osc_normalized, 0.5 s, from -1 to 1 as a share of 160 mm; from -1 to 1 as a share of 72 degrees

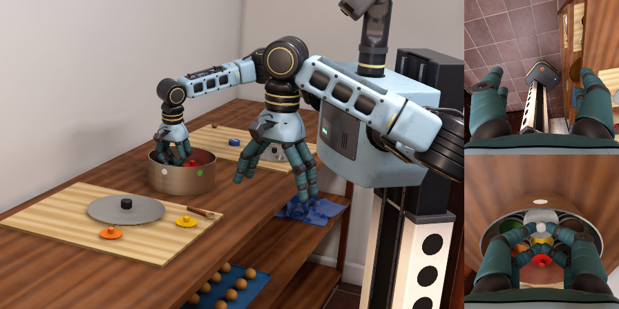R 382 -490 856, -9 -9 -99, 72 -69 0, 9, tips 19 -13 129, 19 12 129, -19 5 127, -19 -5 127. L 402 348 1107, -1 0 -100, 63 -78 0, 112, tips 19 66 131, 19 -66 131, -19 -66 131, -19 66 131. Base. Camera 854 1457 1536, -30 -90 -30, -95 30 6

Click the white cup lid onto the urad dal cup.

[0.012, 0.007, -0.061, 0.016, -0.019, 0.000, 1.00, 0.000, 0.000, 0.000, 0.000, 0.000, 0.000, 0.000, 0.000, 0.000, 0.000, 0.000, 0.000, 0.000, 0.000, 0.000, 0.000, 0.000, 0.000, -1.00, 0.000, 0.000, 0.000, 0.000, 0.000, 0.000, 0.000, 0.000, 0.000, 0.000, 0.000, 0.000, 0.000, 0.000, 0.000]
